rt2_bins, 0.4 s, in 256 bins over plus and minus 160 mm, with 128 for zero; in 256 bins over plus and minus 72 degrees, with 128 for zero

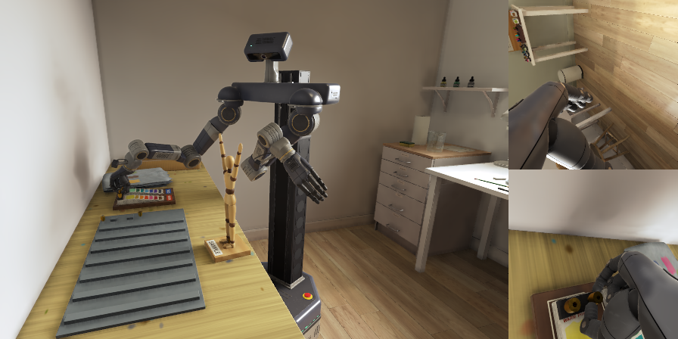R 539 -427 51, -1 0 -100, 34 -94 -1, 6, tips 17 32 106, 18 61 108, 6 45 63, -10 43 56, -22 42 51. L 200 342 185, -70 29 -65, -58 -76 29, 96, tips 15 12 123, 21 -106 124, 4 -106 125, -13 -107 122, -28 -104 102. Base. Camera 1057 882 533, -70 -66 -27, -69 72 1

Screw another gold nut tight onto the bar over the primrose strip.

0 128 127 128 128 128 208 233 128 129 127 129 129 128 128 127 133 128 125 131 129 126 130 128 128 128 128 128 128 0 128 128 128 128 128 128 128 128 128 128 128 128 128 128 128 128 128 128
